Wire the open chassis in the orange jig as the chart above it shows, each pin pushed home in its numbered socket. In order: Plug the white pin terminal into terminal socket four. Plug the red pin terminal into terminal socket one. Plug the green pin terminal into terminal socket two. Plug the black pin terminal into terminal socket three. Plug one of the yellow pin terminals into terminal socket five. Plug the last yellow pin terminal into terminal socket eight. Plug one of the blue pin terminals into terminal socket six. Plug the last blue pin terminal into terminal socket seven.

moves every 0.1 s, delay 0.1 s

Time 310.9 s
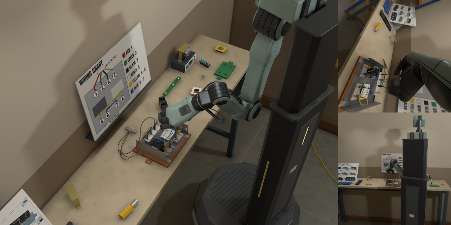C547 R502822541466579551416499446004t522540629i524573631m508553590r487549580e584837576

hold
Rt500496500i500503500
Rt500492501i499507500
Rt500489502i499510500
Rt500488502i498511500
Rt499489501i498511501
Rt498489505i498511506
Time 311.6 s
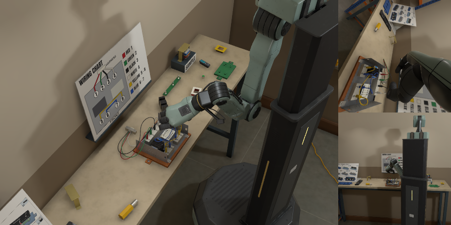C547 R502822541466579551416499446025t522526630i522587631m508553590r487549580e584837576

Rt497492507i498509509
Rt497495506
hold
Rt499499502
hold
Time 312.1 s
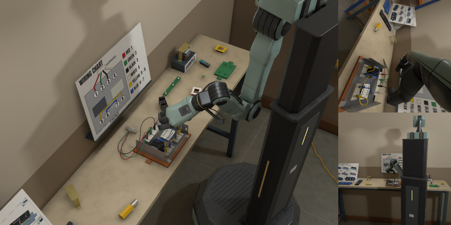C547 R502822541466579551416499446038t518517638i520596640m508553590r487549580e584837576

Rt501499501
hold
hold
hold
hold
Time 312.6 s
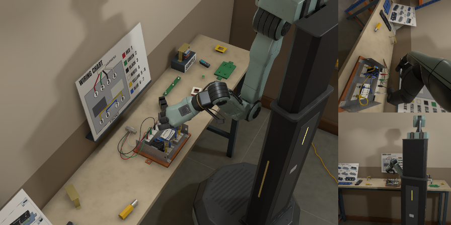C547 R502822541466579551416499446038t519517639i520596640m508553590r487549580e584837576

hold
hold
hold
hold
hold
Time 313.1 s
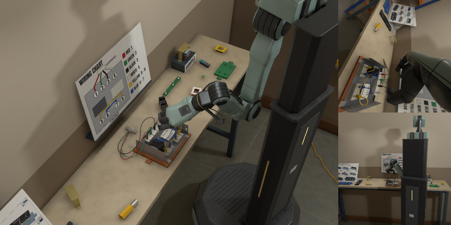C547 R502822541466579551416499446038t519517639i520596640m508553590r487549580e584837576

done
